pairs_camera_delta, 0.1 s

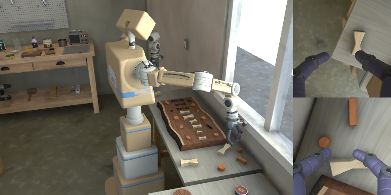R 487 245 1507, 16 95 26, -84 27 -47, 33, tips 0 -25 146, 0 24 147. L 70 -194 2230, 4 89 45, 62 33 -71, 40, tips 0 29 146, 0 -28 147. Base. Camera 996, -4 -89 -45

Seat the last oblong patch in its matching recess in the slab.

R: position x=+16 y=+27 z=-41 rotation rx=-1.9 ry=-1.8 rz=-2.3 grip=+1 thumb thumb_x=+0 thumb_y=+0 thumb_z=+0 index index_x=+0 index_y=+0 index_z=+0 | L: position x=+0 y=+0 z=+0 rotation rx=-0.1 ry=+0.0 rz=+0.0 grip=+1 thumb thumb_x=+0 thumb_y=+0 thumb_z=+0 index index_x=+0 index_y=+0 index_z=+0 | base forward=+0 left=+0 turn_left=+0.0
